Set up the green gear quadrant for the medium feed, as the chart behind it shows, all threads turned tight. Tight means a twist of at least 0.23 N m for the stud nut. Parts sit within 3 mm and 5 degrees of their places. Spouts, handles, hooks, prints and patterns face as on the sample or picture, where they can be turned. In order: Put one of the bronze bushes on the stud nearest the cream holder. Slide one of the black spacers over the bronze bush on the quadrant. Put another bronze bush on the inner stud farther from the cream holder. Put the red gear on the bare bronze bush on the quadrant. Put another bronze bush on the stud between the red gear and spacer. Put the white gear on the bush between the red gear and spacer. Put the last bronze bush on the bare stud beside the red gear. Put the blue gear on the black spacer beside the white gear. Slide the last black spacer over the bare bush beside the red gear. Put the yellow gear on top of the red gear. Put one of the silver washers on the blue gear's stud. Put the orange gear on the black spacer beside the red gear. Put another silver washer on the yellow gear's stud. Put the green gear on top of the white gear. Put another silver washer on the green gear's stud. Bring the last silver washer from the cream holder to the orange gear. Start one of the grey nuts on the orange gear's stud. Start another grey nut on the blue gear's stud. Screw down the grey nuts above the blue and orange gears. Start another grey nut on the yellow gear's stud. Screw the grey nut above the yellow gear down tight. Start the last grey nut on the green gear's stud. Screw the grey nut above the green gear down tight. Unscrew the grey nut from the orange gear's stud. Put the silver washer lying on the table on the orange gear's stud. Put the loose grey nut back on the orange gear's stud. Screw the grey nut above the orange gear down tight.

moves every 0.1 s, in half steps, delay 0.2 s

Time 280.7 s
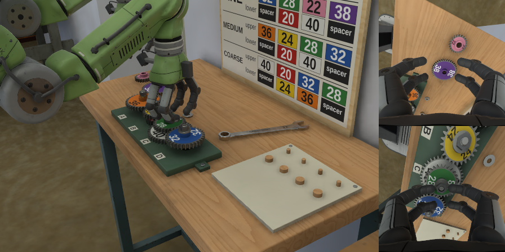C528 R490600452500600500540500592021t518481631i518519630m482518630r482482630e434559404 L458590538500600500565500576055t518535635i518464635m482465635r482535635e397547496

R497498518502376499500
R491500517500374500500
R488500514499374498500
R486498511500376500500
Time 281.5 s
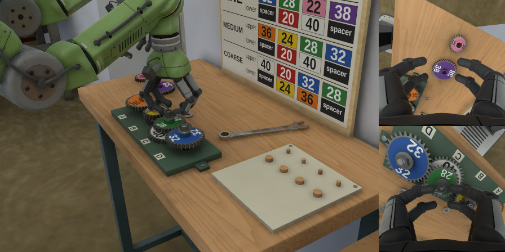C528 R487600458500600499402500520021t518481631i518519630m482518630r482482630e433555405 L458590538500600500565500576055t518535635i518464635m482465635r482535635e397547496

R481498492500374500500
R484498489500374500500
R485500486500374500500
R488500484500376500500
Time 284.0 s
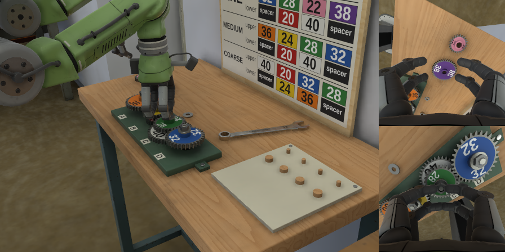C528 R482600455500600500468500405012t518486630i518513630m482506626r482494626e429551401 L458590538500600500565500576055t518535635i518464635m482465635r482535635e397547496

R513498511500622500500t500512493i500481489m500489494r500511494
R516498507500622500500t501510494i500483490m500492495r500509494
R516500504500620500500t501509495i500485492m500494497r500507496
R517500501502620499500t500507496i500486493m500495498r500505497
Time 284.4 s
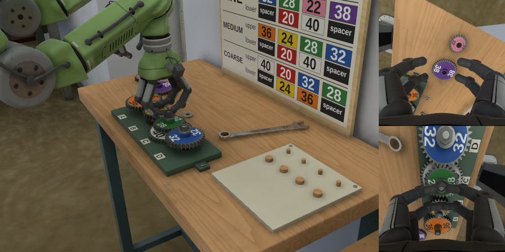C528 R485600458500600500407500463011t518486631i518514631m482506627r482495627e432553404 L458590538500600500565500576055t518535635i518464635m482465635r482535635e397547496

R519500496500622500500i500488494m500496498r500504498
R518498491500622500500t500506496m500497498r500503498
R516500488500622500500i500489494
R512500486500620500500t500506497m500498499r500503498
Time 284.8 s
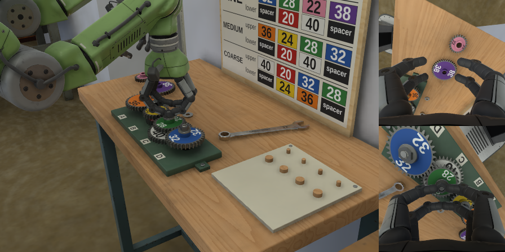C528 R488600457500600500411500546012t518486631i518514631m482506627r482494628e434556406 L458590538500600500565500576055t518535635i518464635m482465635r482535635e397547496

R510500482500620500500
R505498481500620500500
R502498480500622500500
R499500479500622500500
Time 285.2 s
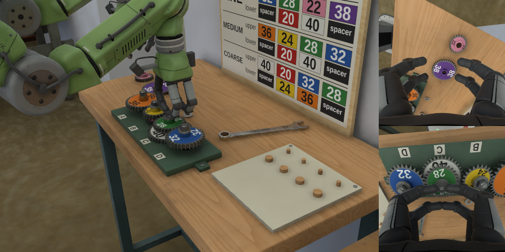C528 R491600455500600500476500597012t518486631i518514631m482506627r482494628e435558405 L458590538500600500565500576055t518535635i518464635m482465635r482535635e397547496

R495500480500622500500
R491500482500620500500
R488500484500620500500
R485498486500622500500
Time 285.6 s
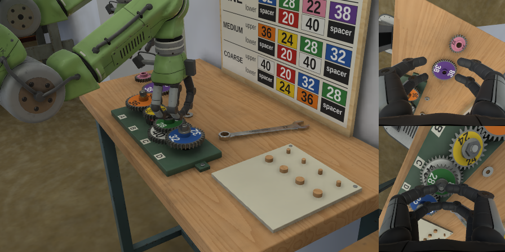C528 R490600451500600500558499581012t518486631i518514631m482506627r482494628e433560403 L458590538500600500565500576055t518535635i518464635m482465635r482535635e397547496

R482498490500618500500
R484500493500602500500
R486500497501578502500
R492498498501544502500
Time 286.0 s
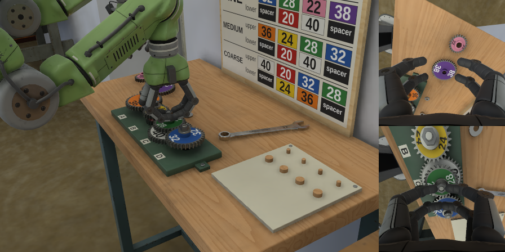C528 R487600449501600500599499514012t518486631i518514631m482506627r482494628e431562401 L458590538500600500565500576055t518535635i518464635m482465635r482535635e397547496

R496498498500516500500
hold
R499500498500500500500
hold
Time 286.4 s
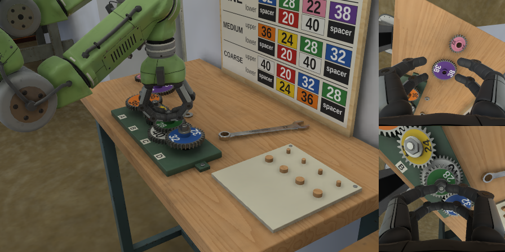C528 R486600449500600500600500494012t518486631i518514631m482506627r482494628e430562401 L458590538500600500565500576055t518535635i518464635m482465635r482535635e397547496

Rt500505497i500491496
R499498498500496500500t500502499i500497499m500499500r500501500
R501498497500490500500t500499500i500501500m500501500r500499500
R502500499500476500500t500499500m500501500
R504500500500458500500t500498500i500502500m500502500r500498500
R510498501500424500500t500498500i500502500m500503500r500497500
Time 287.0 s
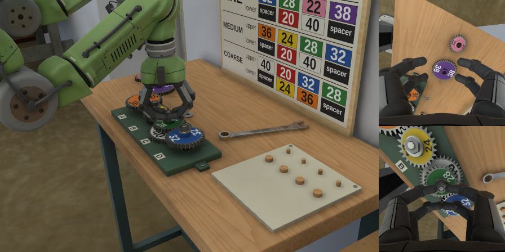C528 R486600449500600500600500499014t518484631i518515631m482507628r482493628e431562401 L458590538500600500565500576055t518535635i518464635m482465635r482535635e397547496

R514498503500392500500t500495500i500505499m500507500r500493500
R514498508500376500500t500496499i500505499m500508501r500491501
R512500512500374500500t500499499m500508502r500492502
R509498515500374500500i500501500
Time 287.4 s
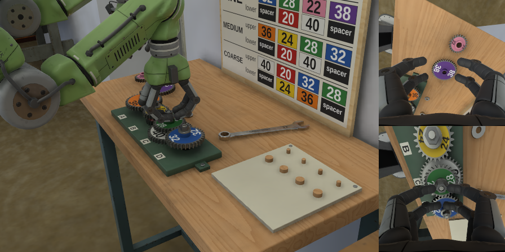C528 R489600450500600500583500555021t518481631i518518631m482511628r482489628e432560403 L458590538500600500565500576055t518535635i518464635m482465635r482535635e397547496

R506498517500374500500i500498500m500503502
R501498518502372499500
R496500516502374499500
R493500516500374500500
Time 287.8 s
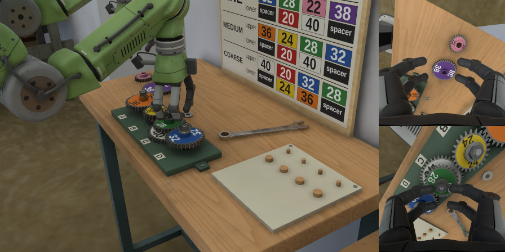C528 R491600453500600500509500600023t518481630i518520630m482518630r482483630e434558405 L458590538500600500565500576055t518535635i518464635m482465635r482535635e397547496

R490498515500374500500
R484498512500374500500
R482498509500374500500r500499500
R480498505500372500500
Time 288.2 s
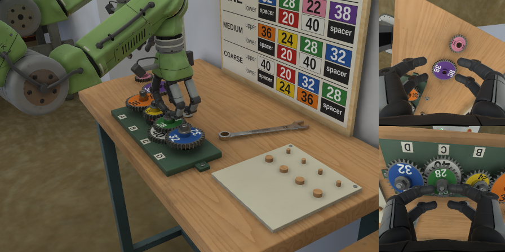C528 R489600457500600500428500570022t518481630i518519630m482518631r482482630e434556406 L458590538500600500565500576055t518535635i518464635m482465635r482535635e397547496

R480498502502372499500
R480500498502374499500
R481500492500374500500
R483498487500374500500
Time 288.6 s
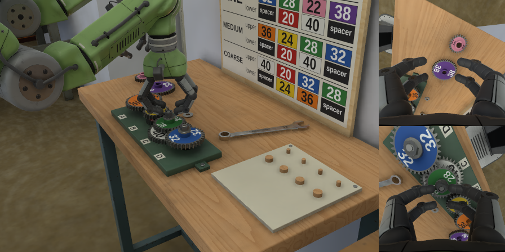C528 R486600458500600500401500487021t518481630i518519630m482518631r482482630e432554404 L458590538500600500565500576055t518535635i518464635m482465635r482535635e397547496

R484498484500374500500
R487500482500372500500
R491500482500374500500
R498500480500374500500
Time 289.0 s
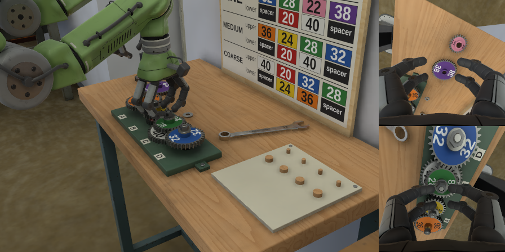C528 R483600456500600500448500415021t518481630i518519630m482518631r482482630e429552401 L458590538500600500565500576055t518535635i518464635m482465635r482535635e397547496

R501500478500376500500
R503500482500390500500
R503498486500410500500
R502498492500446500500
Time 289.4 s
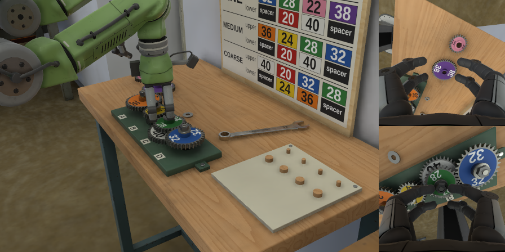C528 R482600452500600500533500406021t518481630i518519630m482518631r482482630e427549399 L458590538500600500565500576055t518535635i518464635m482465635r482535635e397547496

hold
hold
hold
R498498501502504499500t500505500i500495500m500495500r500504500
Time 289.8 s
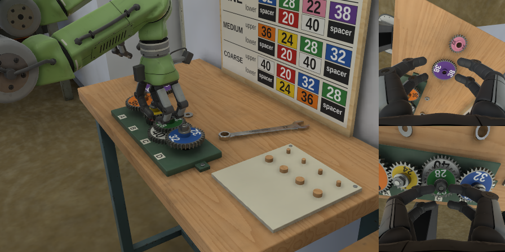C528 R483600451500600500561500421021t518481630i518519630m482518631r482482630e427548399 L458590538500600500565500576055t518535635i518464635m482465635r482535635e397547496

R498498501502508499500
R497498499500516500500i500495500m500495500r500504500
R497500502500528500500t500499500i500499500m500495500r500504500
R496500505500550500500i500501500r500504501
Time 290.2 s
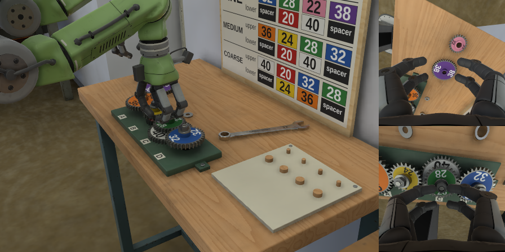C528 R483600451500600500558500419015t518485630i518515631m482514631r482484630e427548398 L458590538500600500565500576055t518535635i518464635m482465635r482535635e397547496

R495500510500572500500i500499500m500499500r500500501
R496500512500596500500t500506496i500489494m500492494r500508495
R498498515500612500500t501513493i500480488m500483488r500517488
R500498516500620500500t501517489i500475482m500478483r500522483
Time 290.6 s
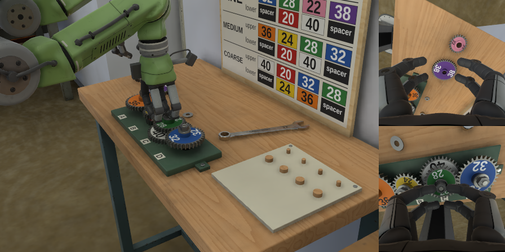C528 R482600453500600500522500402016t518483630i518515631m482511631r482487631e427550399 L458590538500600500565500576055t518535635i518464635m482465635r482535635e397547496

R506498517500622500500t500516491i500476484m500485490r500515490
R509498515500624500500t499516491m500485491r500516491
R513498513500624500500i500476485r500515491
R515498510500622500500t500514492i500477486m500486492r500514492
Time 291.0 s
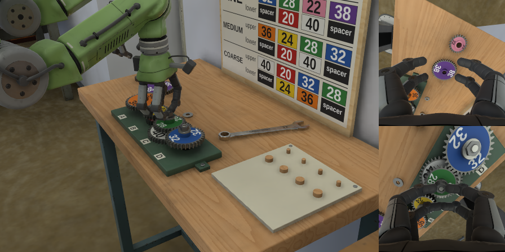C528 R483600456500600500441500419013t519485630i518514630m482505626r482493626e430553402 L458590538500600500565500576055t518535635i518464635m482465635r482535635e397547496

R516498504500622500500t501513493i500479487m500488493r500512493
R517500501500622500500t501511493i500480488m500490494r500510494
R519500496499622498500t500510494i500483490m500492495r500508495
R516500492499622498500t500508495i500485491m500494496r500506496
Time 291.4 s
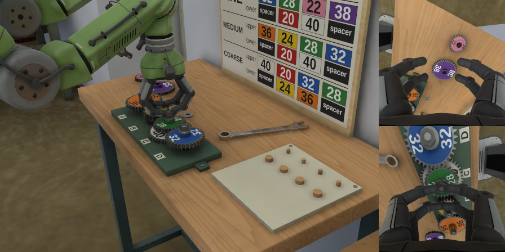C528 R486600458499600500400499493012t518486631i518514631m482505627r482493628e433555405 L458590538500600500565500576055t518535635i518464635m482465635r482535635e397547496

R516500488500622500500t500507496i500486492m500495497r500505497
R512500486500622500500i500487493m500496498r500504498
R510500482500622500500t500506496i500488493
R507500480500622500500m500497498r500504498
